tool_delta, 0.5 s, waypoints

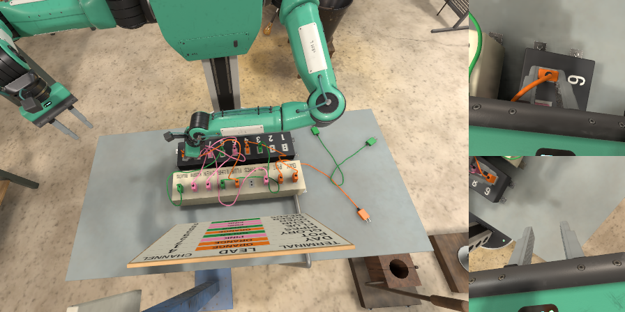R -475 494 340, 20 97 -16, -66 1 -76, 38. L -245 753 380, -48 88 -4, -9 0 100, 24. Camera 818, -6 90 44, 100 7 0

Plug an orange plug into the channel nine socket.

R500500500 L501500498500500500514
